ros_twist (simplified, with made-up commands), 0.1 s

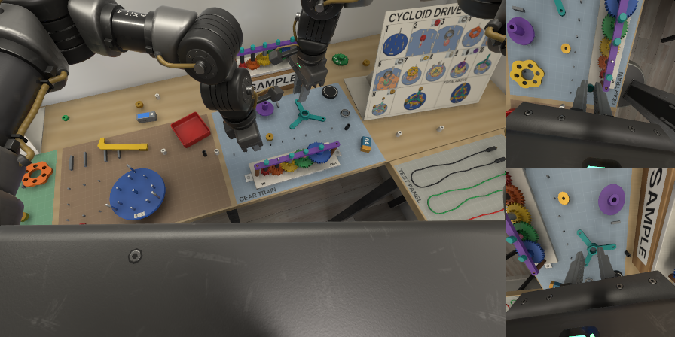R 581 -140 121, 0 0 -100, 93 37 0, 25. L 418 -10 119, 6 -25 -97, -98 -22 0, 13. Base. Camera 111 -1 626, 42 0 -91, -1 -100 0

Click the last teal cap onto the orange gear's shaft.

right_twist: {linear: {x: 0.000, y: 0.000, z: 0.000}, angular: {x: 0.00, y: 0.00, z: 0.00}}
right_gripper: {position: 0.025}
left_twist: {linear: {x: -0.044, y: -0.129, z: -0.048}, angular: {x: 0.02, y: -0.01, z: -0.14}}
left_gripper: {position: 0.000}
cmd_vel: {linear: {x: 0.000, y: 0.000}, angular: {z: 0.00}}
